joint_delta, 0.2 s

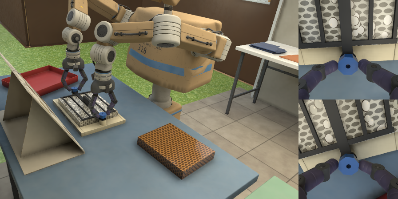R joints 125 12 -132 101 -51 25 -159, 406 -178 64, 0 0 -100, 90 -43 0, 27, tips 0 -22 146, 0 22 147. L joints 110 -1 -111 72 -75 23 156, 438 86 65, 0 0 -100, -99 13 0, 27, tips 0 22 146, 0 -22 146. Torso joints 450. Base. Camera 937 779 570, -66 -60 -45, -71 70 9

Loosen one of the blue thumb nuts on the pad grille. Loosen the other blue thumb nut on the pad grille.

R493507517496479499605506t500497500i500503500 L518495471511529523397505t500502500i500497500 B500500500
